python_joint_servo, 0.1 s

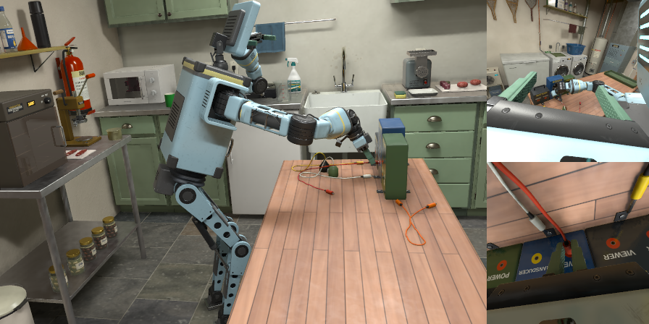R joints 90 55 -76 91 49 -73 69, 613 -404 61, 44 -24 -87, 48 88 0, 14. L joints 104 18 -14 136 -104 85 33, 327 47 566, 41 -91 -7, -91 -41 -9, 110. Torso joints 435. Base. Camera -360 -1921 682, 25 91 -32, 95 -29 -8
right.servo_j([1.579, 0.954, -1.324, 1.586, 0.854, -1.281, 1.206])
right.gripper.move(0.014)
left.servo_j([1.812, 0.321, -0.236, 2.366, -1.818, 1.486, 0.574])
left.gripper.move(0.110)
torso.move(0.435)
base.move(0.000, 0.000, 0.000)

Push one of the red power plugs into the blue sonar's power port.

right.servo_j([1.583, 0.930, -1.321, 1.520, 0.844, -1.251, 1.174])
right.gripper.move(0.000)
left.servo_j([1.806, 0.319, -0.242, 2.358, -1.823, 1.481, 0.564])
